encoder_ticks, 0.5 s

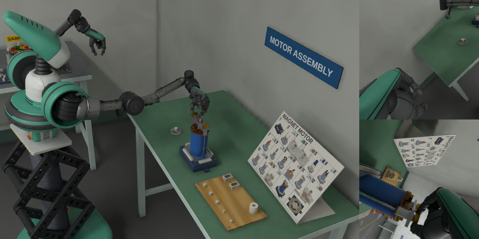R joints 78 7 -6 31 -70 -111 3, 547 -456 230, -82 -47 -32, 50 -87 -1, 10, tips 15 28 124, 16 61 124, 7 45 63, -10 43 56, -22 42 51. L joints 83 58 -35 123 -94 101 -146, 409 183 339, -1 0 -100, -91 42 1, 8, tips 15 -31 124, 15 -63 126, 7 -44 74, -10 -40 66, -22 -39 59. Torso joints 260. Base. Camera -489 -1546 1161, 55 64 -54, 77 -63 3
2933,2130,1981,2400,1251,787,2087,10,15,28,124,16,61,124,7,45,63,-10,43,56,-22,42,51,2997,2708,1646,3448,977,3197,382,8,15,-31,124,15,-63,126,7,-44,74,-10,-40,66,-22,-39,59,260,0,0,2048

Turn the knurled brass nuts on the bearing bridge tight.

2999,2123,1989,2277,1253,784,2148,0,19,50,117,19,43,117,7,45,63,-10,43,56,-21,41,51,2997,2708,1646,3448,977,3196,382,7,15,-31,124,15,-62,125,7,-44,74,-10,-40,66,-21,-39,59,260,0,0,2048
